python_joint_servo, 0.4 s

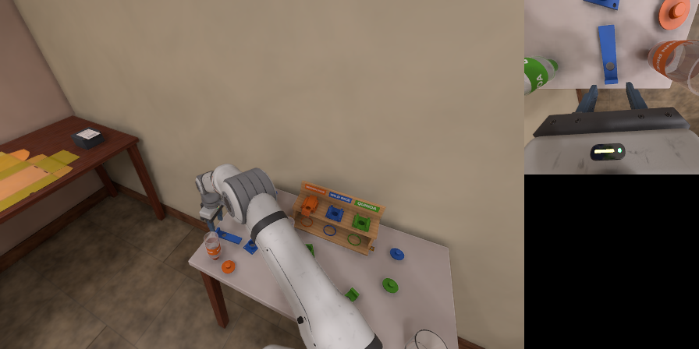R joints -42 68 62 0 51 143, 571 466 72, -1 -1 -100, -98 19 1, 52. Torso joints 576. Base. Camera 7 166 856, 75 14 -65, 19 -98 0
arm.servo_j([-0.739, 1.185, 1.074, -0.001, 0.897, 2.501])
arm.gripper.move(0.052)
torso.move(0.576)
base.move(0.000, 0.000, 0.000)

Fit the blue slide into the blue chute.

arm.servo_j([-0.738, 1.225, 1.055, 0.000, 0.876, 2.500])
